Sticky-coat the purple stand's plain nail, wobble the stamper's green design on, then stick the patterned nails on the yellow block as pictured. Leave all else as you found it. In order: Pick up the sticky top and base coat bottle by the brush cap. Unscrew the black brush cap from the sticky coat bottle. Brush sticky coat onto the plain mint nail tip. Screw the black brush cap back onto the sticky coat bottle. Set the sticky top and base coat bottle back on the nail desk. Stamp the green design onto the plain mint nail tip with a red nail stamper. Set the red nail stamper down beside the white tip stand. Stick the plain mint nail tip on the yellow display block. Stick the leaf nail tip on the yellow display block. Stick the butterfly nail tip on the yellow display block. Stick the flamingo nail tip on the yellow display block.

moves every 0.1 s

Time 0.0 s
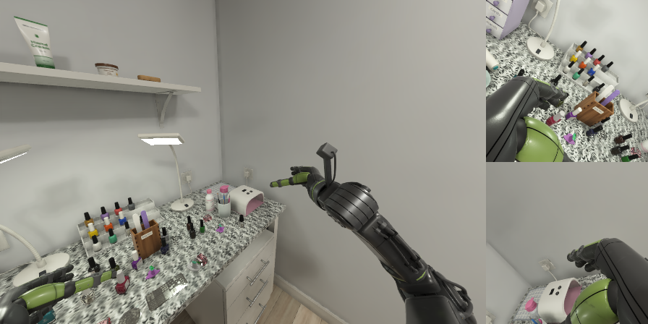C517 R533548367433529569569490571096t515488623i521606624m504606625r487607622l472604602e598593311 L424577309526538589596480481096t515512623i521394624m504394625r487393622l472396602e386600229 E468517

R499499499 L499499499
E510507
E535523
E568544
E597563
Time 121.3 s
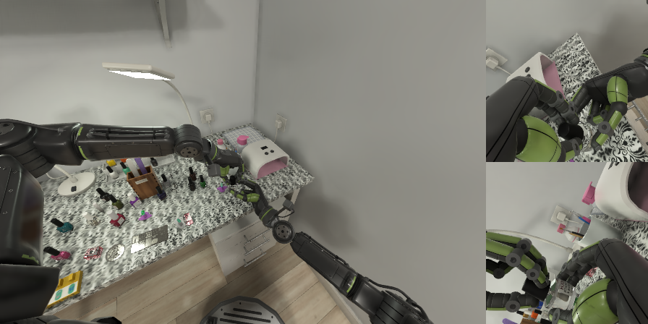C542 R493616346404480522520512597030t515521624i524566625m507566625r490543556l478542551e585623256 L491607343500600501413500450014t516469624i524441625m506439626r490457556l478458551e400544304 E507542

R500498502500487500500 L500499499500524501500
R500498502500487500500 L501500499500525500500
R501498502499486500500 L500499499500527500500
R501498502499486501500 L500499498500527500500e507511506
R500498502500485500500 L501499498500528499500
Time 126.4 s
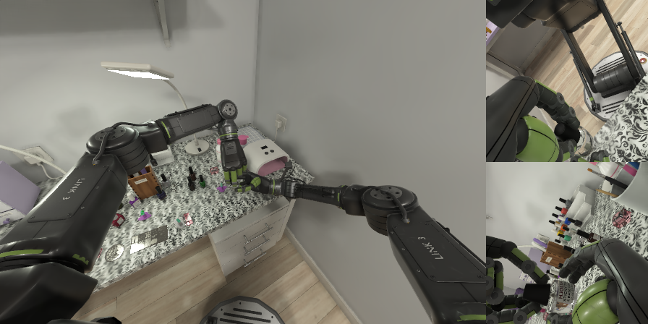C542 R492614347415481451448516584047t515515625i523576626m506577625r490541562l478539556e581580298 L489606343505600496482505598012t509468624i524446624m507436627r490457556l478458551e434555318 E507542

R515504508r500499503e495500500
R517504508i500502500r500500502l501500502 Lt504480493
R514502507500500500500 Lt503485495i499499500m499516492
R508501503l500500502 Lt503486496i499498500m499515493
hold
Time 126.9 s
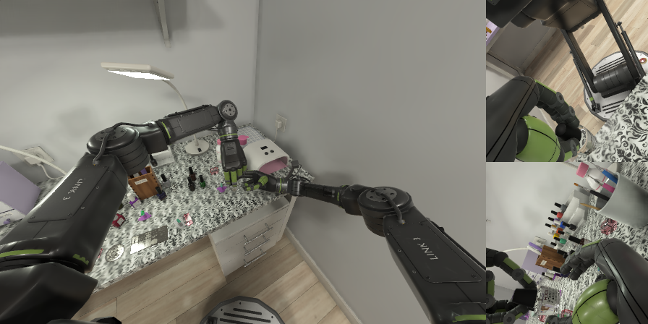C542 R499617351415482451448516584054t515512625i524581626m506582625r490541566l479539558e580581298 L489607343505600496482505598012t512468624i523444624m507437626r490457556l478458551e434555318 E507542

Lt502486496i500501500
hold
R500499499
hold
hold
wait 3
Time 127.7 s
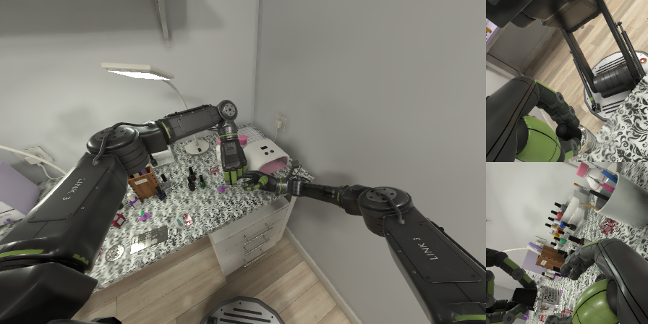C542 R500617351415482451448516584054t515512625i524581626m506582625r490541566l478539559e580581298 L489607343505600496482505598013t513468624i524444624m506437626r490457556l478458551e434555318 E507542

R499499498 L500498498t502485496i499500500
hold
hold
hold
hold
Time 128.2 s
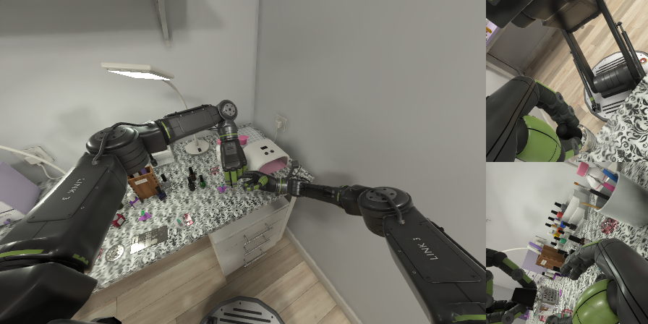C542 R499617350415482451448516584054t515512625i524581626m506582625r490541566l478539559e580581298 L489607343505600496482505598013t515468624i523443625m506437626r490457556l478458551e434555318 E507542

hold
R521489497 L500489489500488499500
R543479494 L501479480499476499500
R552475492 L502474477499472499500t501485495m499515492
R548477492 L503476479499472499500t501483494i500503499m499516492e465490488
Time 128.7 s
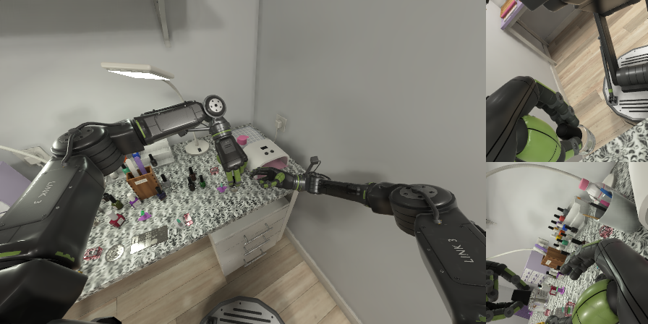C542 R517609348415482451448516584054t515512625i524581626m506582625r490541566l478539559e592574295 L490599335507600498450505587013t516468624i523443625m506438626r490457556l478458551e421553315 E507542

R529486495 L503481485499472499500t501481493i500504499m499517492e468490487
R509495498 L504486491498472499500t500480493e474493488
L504490497498472498500m500517492e478496489
L504493500499472498500e480496489
L506494501499472499500e483496490
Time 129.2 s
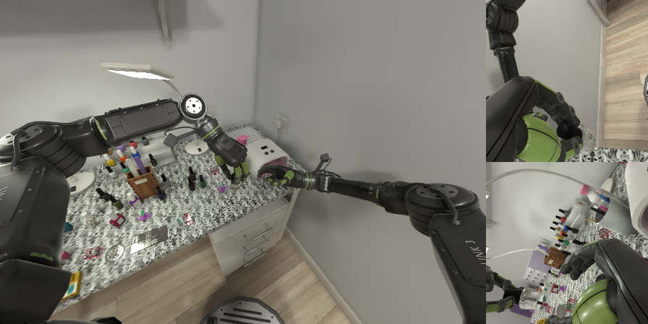C542 R522607348415482451448516584054t515512625i524581626m506582625r490541566l478539559e597571293 L493593332509600501413508549012t516468624i524444625m507438626r490457556l478458551e407549308 E507542

L507496503499472499500e486494491
L507498505499472499500e489491492
L506499507499472499500
L507501508499472499500
L507503510499472499500
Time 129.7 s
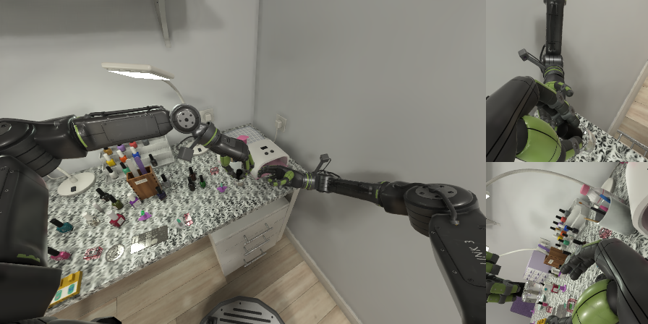C542 R522607348415482451448516584054t515512625i524581626m506582625r490541566l478539559e597572293 L497594337509599504400509497012t516468624i524444625m507438626r490457556l478458551e401544304 E507542

L508507511499472499500
L508511513499472498500e506484501
L508517517499472498500e512486505
L508524521499471499500e517495510
L509533525499471499500
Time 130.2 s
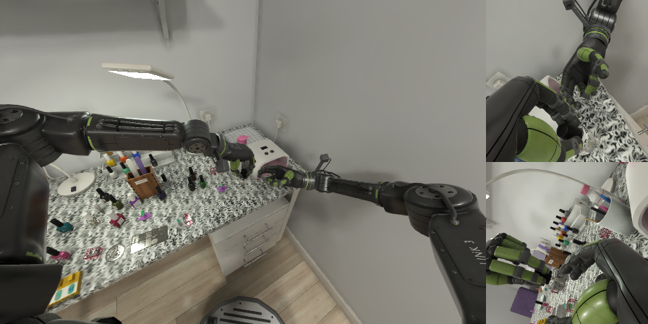C542 R522607348415482451448516584054t515512625i524581626m506582625r490541566l478539559e597572293 L500602346509599507413511451012t516468624i524444625m507438626r490457556l478458551e405538306 E507542

L509541530499472499500t498480493i499503499
L508545532499473499500
L507546529499476499500
L504542517500484500500
L501535507
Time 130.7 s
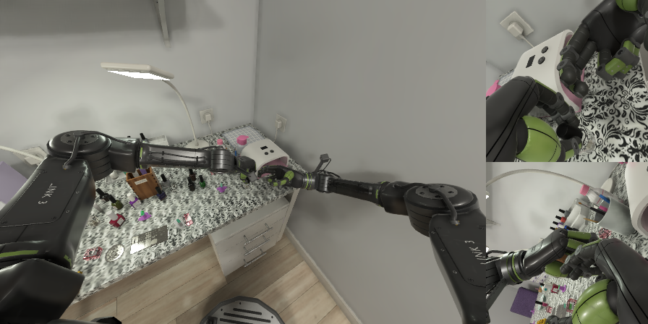C542 R521607348415482451448516584054t515512625i524581626m506582625r490541566l478539559e597571293 L505626360507599509442511419012t515468624i524444625m507438626r490457556l478458551e417555314 E507542

L499520501501497500500
Lt499483494i500501499m499516492e503503501
Lt498485495i500499500m499515493
Lt498486495m499514493
Lt499484495m498515493
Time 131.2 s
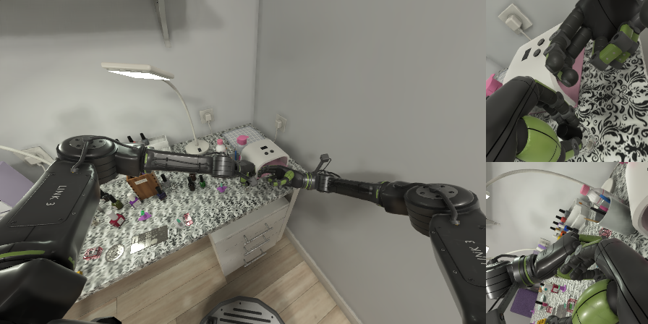C542 R522607348415482451448516584054t515512625i524581626m506582625r490541566l478539559e597571293 L505631360507599510444512418013t515468624i524443625m507438626r490457556l478458551e419558314 E507542

Lt499481494i499502500
Lt499479493i499503499m498517492
hold
Lt499480493
Lm500517491
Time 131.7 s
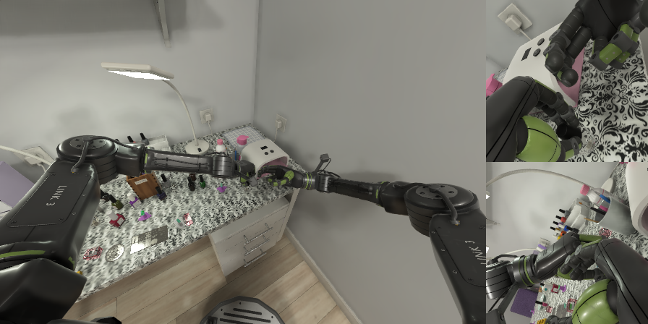C542 R521607348415482451448516584054t515512625i524581626m506582625r490541566l478539559e597571293 L505631360506599510444511418012t515468624i523443624m505438626r490457556l478458551e419558314 E507542

L499500500499498500500
L499503500498492499500
L499506500497488498500
L500506499498492498500
L500504500t499487496i500502499m500511495
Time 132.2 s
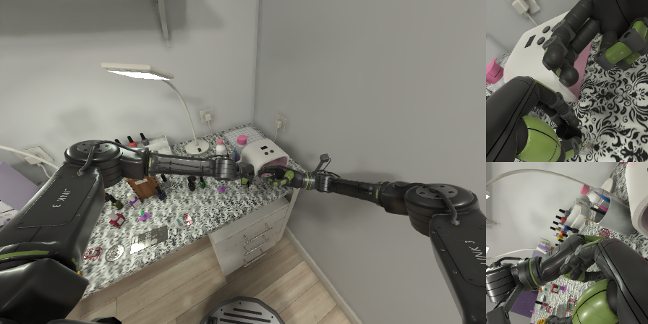C542 R521607348415482451448516584054t515512625i524581626m506582625r490541566l478539559e597571293 L504633360508599507455510411012t515468624i523443624m505438625r490457556l478458551e420561314 E507542

Lt500497499i500501500m500503499
L499501499t500501500i500498500m500498500
Lt500503500i500496500m500497500
Lt500506500i500492500m500494500r500500501l500500501
Lt499510500i500486501m500490500r500500503l500501504
Lt499507500i500490501m501493500r500501504l500501503
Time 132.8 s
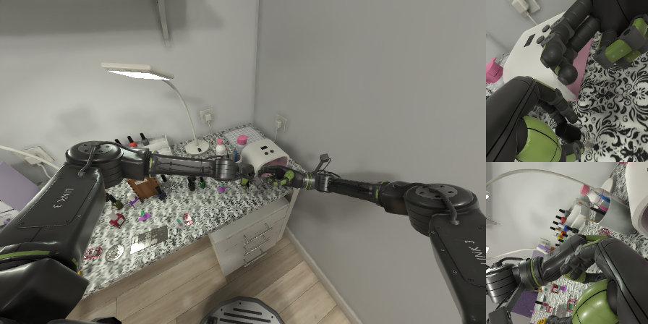C542 R521607348415482451448516584054t515512625i524581626m506582625r490541566l478539559e597571293 L504634361508599507455510411027t515475625i524435625m505431626r490458557l478459552e420562314 E507542

Lm501498500r500502506l501502505
Lr500501504l500500503
Lt500499500r500499503l500500503
Lt500499500r500500502l500500502
Lr500500502
hold
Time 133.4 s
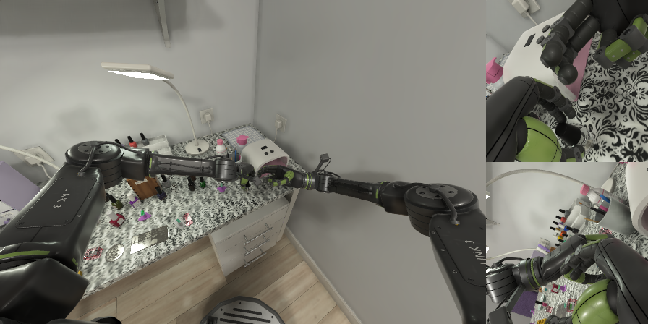C542 R522607348415482451448516584054t515512625i524581626m506582625r490541566l478539559e597571293 L504634361508599507455510411034t515478624i524429625m506429626r490459565l478460558e420562314 E507542

Lr500500502l501500501
Lr500501501
L500494499t500505500i500494500m500495500r500501501
L500481499l500501501
L498472495499502500500t500507500i500493500m500493500
L491477481494510501500t500508500i500493500m500493500
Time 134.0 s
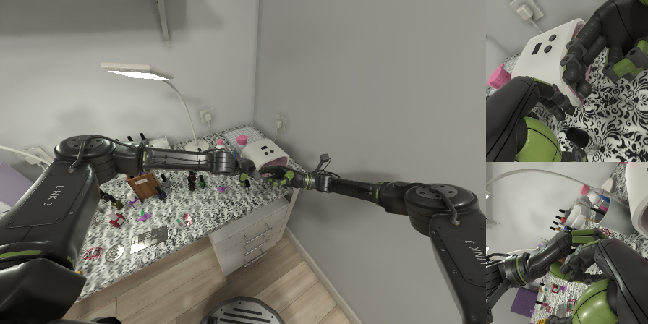C542 R521607348415482451448516584054t515512625i524581626m506582625r490541566l478539559e597571293 L504626359507600505452508413046t515484625i524422625m506422626r490460566l478461560e418558314 E507542

Re499501500 L483487468489519501500e476476490
L477495462487524501500e473478487
L476499462486525500500
L476500466485525500500
L476501471485526501500
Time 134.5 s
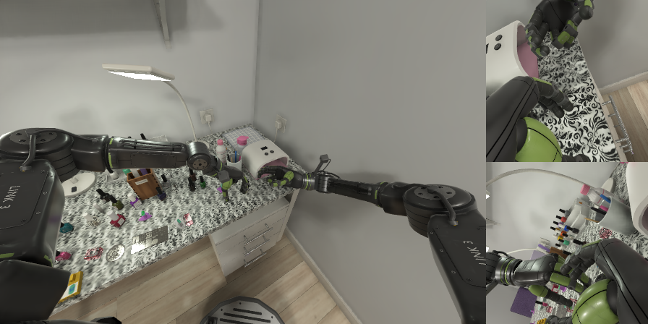C542 R522607348415482451448516584054t515512625i524581626m506582625r490541566l478539559e597572293 L491625339501597477419488442055t515489625i524418625m506418626r490460566l478461560e406550308 E507542

L477501475485526501500
L477502477485526500500
L477502480485527500500
L476501482485527500500
L477501483485526501500
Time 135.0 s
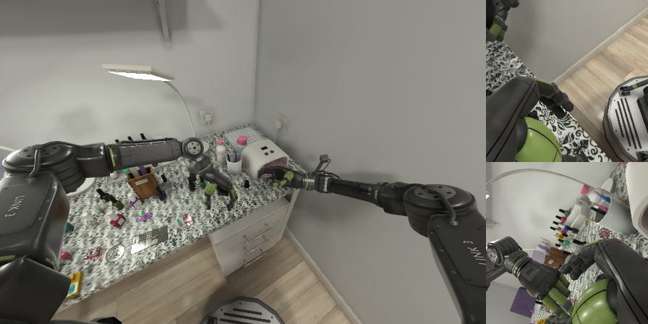C542 R522607348415482451448516584054t515512625i524581626m506582625r490541566l478539559e597572293 L477626327483587454403478493056t515489625i524418625m506418626r490460566l478461560e403558306 E507542

L477502484485526501500
L477503487485526501500
L478503489486525501500e524508513
L480502492486525501500
L480501496486526501500
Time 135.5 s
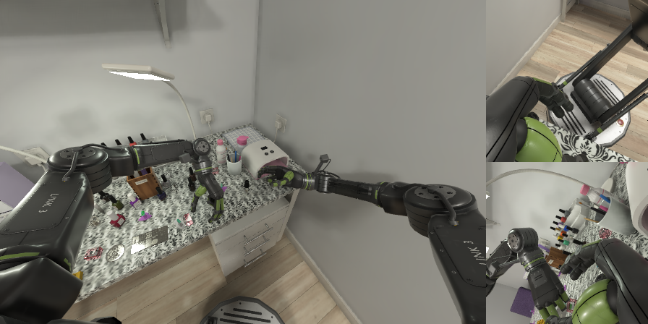C542 R522607348415482451448516584054t515512625i524581626m506582625r490541566l478539559e597572293 L464626321458572445412483545056t515489625i524418625m506418626r490460566l478461560e413563311 E507542

L482502501486526501500
L484503506487524502500
L487503508489520502500e536509509
L490503507491516501500e534502509
L492502507492514500500e538491509
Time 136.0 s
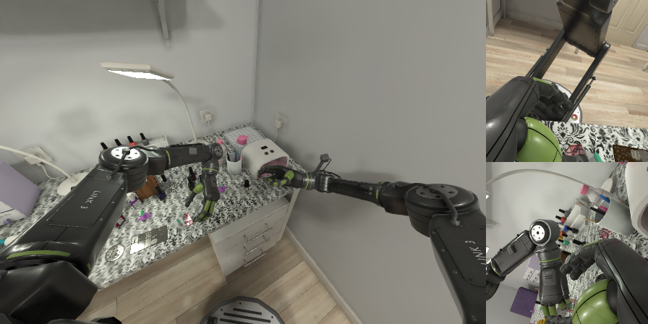C542 R522607348415482451448516584054t515512625i524581626m506582625r490541566l478539559e597572293 L456627325438560450434494575056t515489625i524418625m506418626r490460566l478461560e430567317 E507542

L491509505494512500500e537492506
L489518502496509501500e530504502
L491517500498506501500e518510500
L496507499e508505500
hold
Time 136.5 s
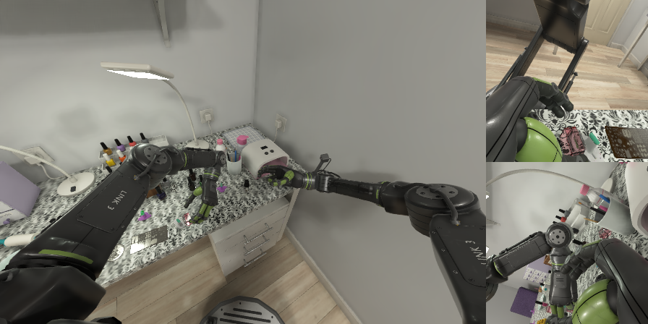C542 R521607348415482451448516584054t515512625i524581626m506582625r490541566l478539559e597572293 L452633327431556455446500584056t515489625i524418625m506418626r490460566l478461560e443567318 E507542

hold
hold
L496508496499502499500
L493516494499504499500e500517498
L493517495e498519496
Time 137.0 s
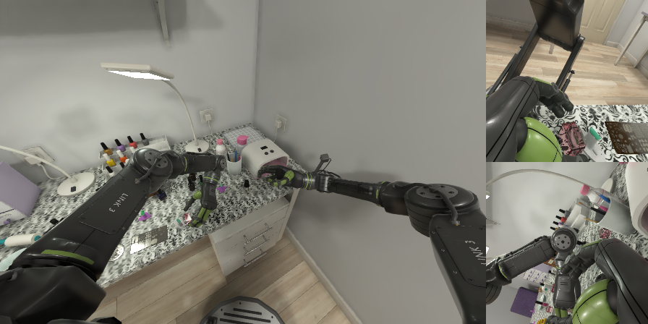C542 R521607348415482451448516584054t515512625i524581626m506582625r490541566l478539559e597571293 L450637326430556457448501586056t515489625i524418625m506418626r490460566l478461560e442570318 E507542

L495512496500501500500
L497506497
hold
hold
Lt500493500i500505500m500505500
hold
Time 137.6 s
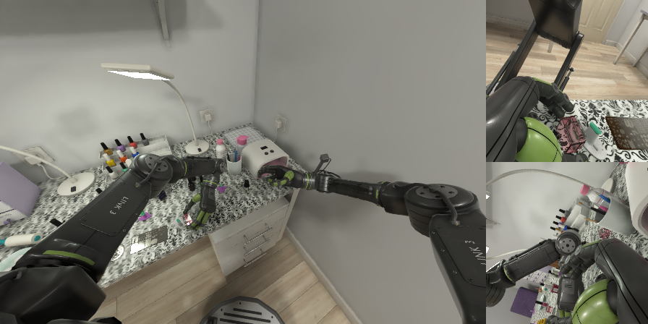C542 R521607348415482451448516584054t515512625i524581626m506582625r490541566l478539559e597572293 L449640325429556457449501586050t515486625i524420625m506421626r490460566l478461560e442573317 E507542

Li500505500m500505500
Lt500495500i500505500m500506500
Li500505500m500506500
Lt500496500i500505500m500506500
L500499499t500496500i500505500m500506500
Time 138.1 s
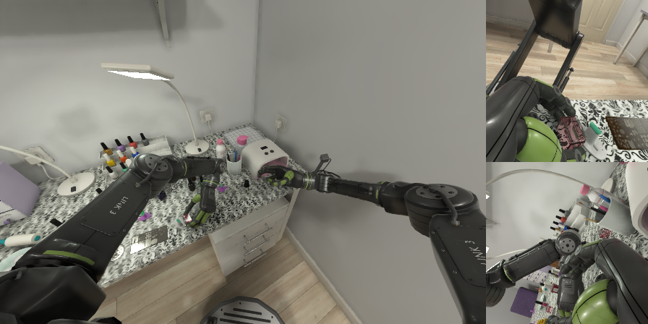C542 R521607348415482451448516584054t515512625i524581626m506582625r490541566l478539559e597572293 L449640325429556457449501586036t515480625i524428625m506429626r490460566l478461560e442573317 E507542

Lt500500499i500505500m500501500
Lt500496499i500501500m500502499
Lt501488498i499503499m500505498r500500498l501500498
Lt502482496i499506498m500508497r500500497
Lt502482496i499508498m500509497r500500497l501500497
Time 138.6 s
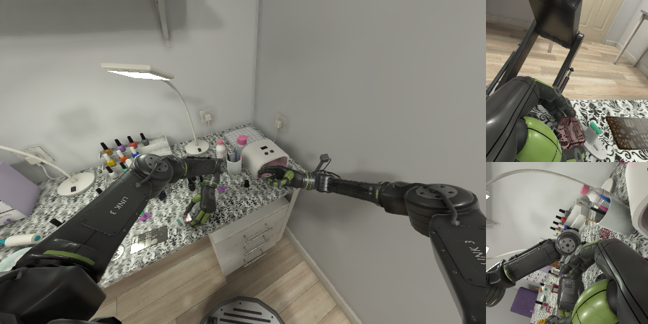C542 R521607348415482451448516584054t515512625i524581626m506582625r490541566l478539559e597572293 L449640325429556457449501586034t515478624i523429625m507430625r490460564l479461558e442573317 E507542

L500498499t501482496i499509498r500500497
L500493499r500500497l501500497
L500488499r500500497
L499486499r500500497l500500498
L499487499r500500497l500500498
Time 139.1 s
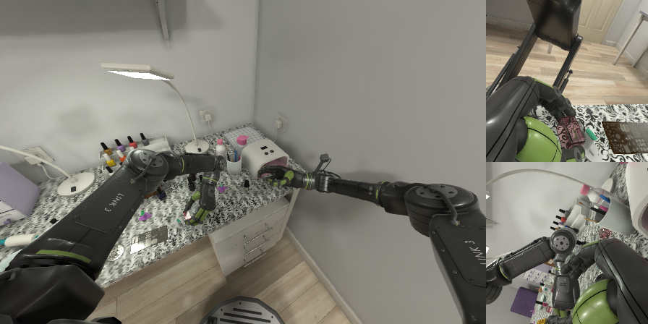C542 R521607348415482451448516584054t515512625i524581626m506582625r490541566l478539559e597572293 L449636325429556457449501586033t515478624i523429625m507430625r490460560l479461554e440570318 E507542

L499492499
Lr500499498l500499498
hold
hold
Lr499499499l500499499
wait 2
R502495499501509492500 L501489500504495501500r500498499l500499499
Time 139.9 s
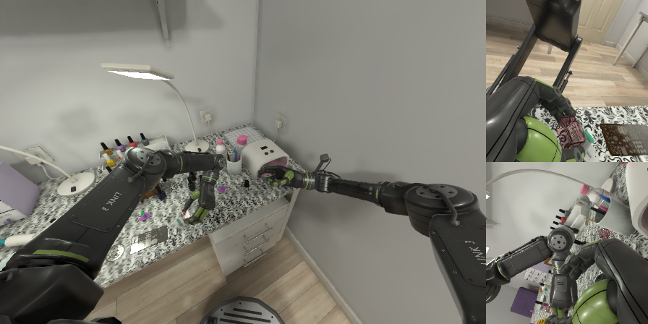C542 R521607348414483452450517585054t515512625i524581626m506582625r490541566l478539559e597572293 L449634325429556457448501586033t515478624i523429625m507430625r490459556l478459551e439569318 E507542

R505491499502517485500 L502481502509490503500e486477502
R507489497503520483500e534467478 L502483503513486505500
R506490496503520482500e529472477 L502491503516483506500e478484499
R505490497502519481500e526480475 L502495504517482507500e474486495
R504489498502519482500e523492475 L502496504518481507500e474485494
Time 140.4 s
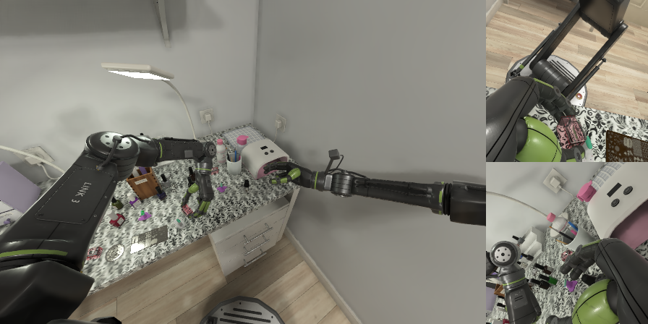C542 R524603349402515488491522597054t515512625i524581626m506582625r490541566l478539559e615557281 L451629327436561454428472563033t515478624i523429625m507430625r490457556l478458550e428558317 E507542

R505487498502520482500 L502497504519480507500e472485493
R507488497502519482500 L502497504519479507500e472487491
R509484498502519482500 L503497505520479507500e473485489
R511482500502520482500 L503497505520479508500e478483490
R512478502502520482500 L503497506520479508500e483481491
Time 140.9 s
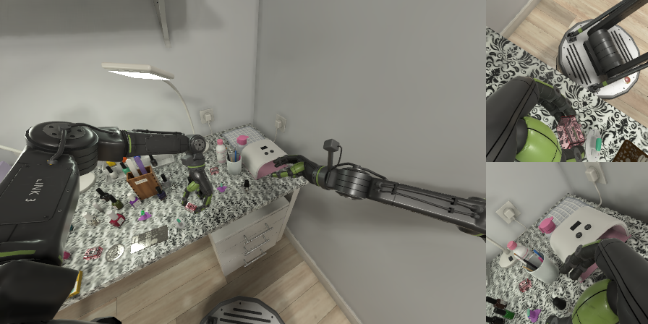C542 R529596350412544520530516594054t515512625i524581626m506582625r490541566l478539559e623561270 L453628330444570455418447521033t515478624i523429625m507430625r490457556l478458550e413549312 E507542

R514477502502520482500 L503498506520479507500e483484490
R517472503502519482500 L504497506520479507500e485489491
R518469503502517484500 L505497507520479508500e490489493
R512480502501511490500 L506497508520479508500e494490495
L507497509520479508500e497493497
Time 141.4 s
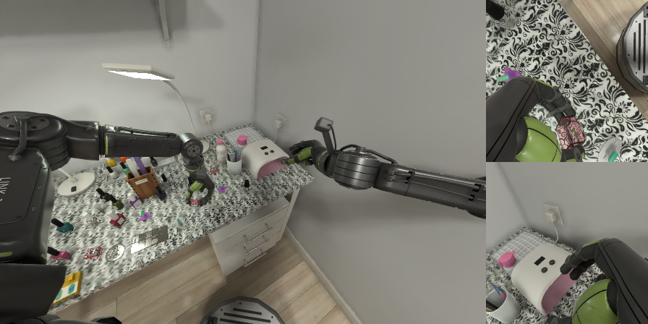C542 R538584352439564546560500580054t515512625i524581626m506582625r490541566l478539559e620553274 L456628335449578464431438462033t515478624i523429625m507430625r490457556l478458550e407542308 E507542

R501500500 L508497510520478508500e503492500
L508496512520478507500e507496503
L509496513520479508500e511499506
L510496515520479508500e519495509
L512496516520479508500
